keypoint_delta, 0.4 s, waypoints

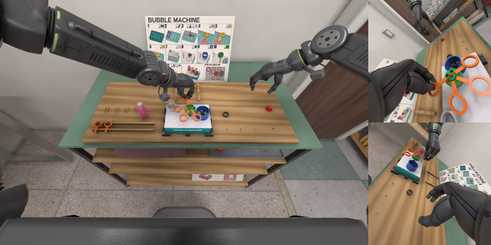R 287 363 411, -1 100 0, -93 -1 37, 46, tips 13 10 104, 20 69 105, 5 69 106, -8 34 56, -18 34 49. L 9 394 403, 9 98 15, -89 15 -43, 0, tips 12 -35 105, 20 -45 105, 5 -46 105, -9 -35 49, -18 -34 45. Base. Head 0 54. Camera 523, 0 82 58, 100 0 0

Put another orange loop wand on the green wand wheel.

R500500500504500499495500502t500500500i500500500m500500500r500500500l500500500 L500504500496501499504500503t500495499i499503499m500502499r500500500l500500500 B500500500
